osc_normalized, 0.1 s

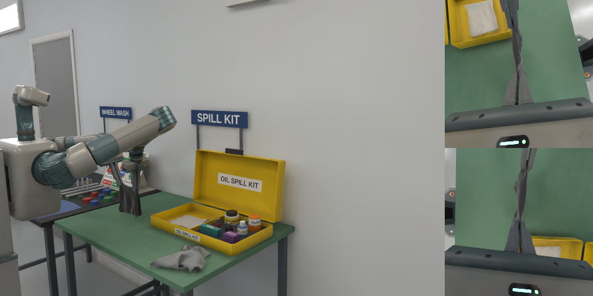R 557 6 193, 10 26 -96, 99 -6 8, 4. L 563 158 195, 6 -42 -91, -100 2 -7, 4. Base. Camera -503 -1559 697, 73 66 -16, 67 -74 -1

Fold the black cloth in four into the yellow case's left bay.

[0.060, -0.079, 0.036, -0.001, -0.008, 0.003, 0.95, 0.052, -0.078, 0.034, -0.003, -0.012, 0.016, 0.96, 0.000, 0.000, 0.000]
